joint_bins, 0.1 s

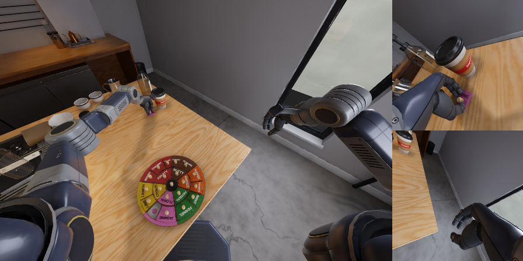R joints 71 79 -66 119 66 -88 39, 450 -267 1152, 0 0 -100, 100 2 0, 15, tips 15 32 124, 24 62 126, 6 61 125, -10 40 66, -21 39 59. L joints 28 77 -84 30 76 -45 3, 741 321 976, 0 0 -100, -100 0 0, 21, tips 15 -29 124, 24 -65 125, 6 -65 125, -10 -40 66, -22 -39 59. Torso joints 674. Base. Camera 112 2 1531, 65 2 -76, 3 -100 0

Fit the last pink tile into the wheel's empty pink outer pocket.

128 128 128 128 128 128 128 39 128 128 128 128 128 128 128 128 128 128 128 128 128 128 128 128 128 128 128 128 128 128 42 128 124 128 128 131 128 128 131 128 128 128 128 128 128 128 128 128 128 128
